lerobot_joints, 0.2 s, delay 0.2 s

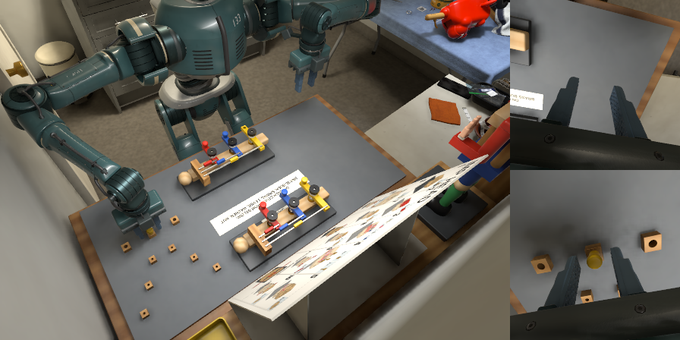R joints 113 74 -123 99 95 -78 23, 428 -422 905, 0 0 -100, 0 100 0, 38. L joints 104 47 -79 124 -71 102 -101, 340 160 1058, 0 1 -100, 1 100 1, 39. Torso joints 366. Base. Camera 895 -431 1699, -48 36 -80, 58 82 2
{"right_j1.pos": 112.7, "right_j2.pos": 73.7, "right_j3.pos": -122.5, "right_j4.pos": 99.4, "right_j5.pos": 94.6, "right_j6.pos": -78.3, "right_j7.pos": 23.4, "right_grip.pos": 34, "left_j1.pos": 103.7, "left_j2.pos": 47.2, "left_j3.pos": -79.2, "left_j4.pos": 123.8, "left_j5.pos": -70.5, "left_j6.pos": 102.1, "left_j7.pos": -101.2, "left_grip.pos": 36, "t1.pos": 365.8, "forward.pos": 0.0, "left.pos": 0.0, "turn_left.pos": 0.0}

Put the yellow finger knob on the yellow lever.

{"right_j1.pos": 112.4, "right_j2.pos": 73.7, "right_j3.pos": -122.6, "right_j4.pos": 99.4, "right_j5.pos": 94.4, "right_j6.pos": -77.9, "right_j7.pos": 23.5, "right_grip.pos": 0, "left_j1.pos": 103.7, "left_j2.pos": 47.2, "left_j3.pos": -79.2, "left_j4.pos": 123.8, "left_j5.pos": -70.5, "left_j6.pos": 102.1, "left_j7.pos": -101.2, "left_grip.pos": 36, "t1.pos": 365.8, "forward.pos": 0.1, "left.pos": 0.0, "turn_left.pos": 0.0}
